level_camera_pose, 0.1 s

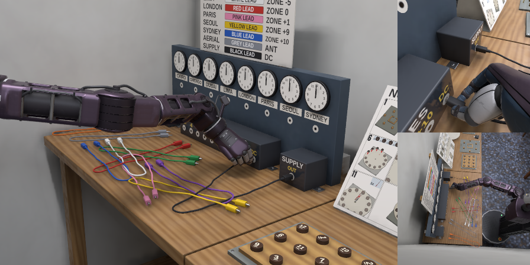R 129 462 1193, 37 79 49, 62 18 -76, 2, tips 14 29 104, 13 48 106, 6 37 53, -9 36 47, -18 35 43. Base. Camera 492, 0 31 95, 100 0 0
R532615548537579549562518424002t500500500i500500500m500500500r500500500l500500500 B500500500

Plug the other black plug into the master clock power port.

R533615549537579549562518424000t504524490i505475488r500499500l501499500
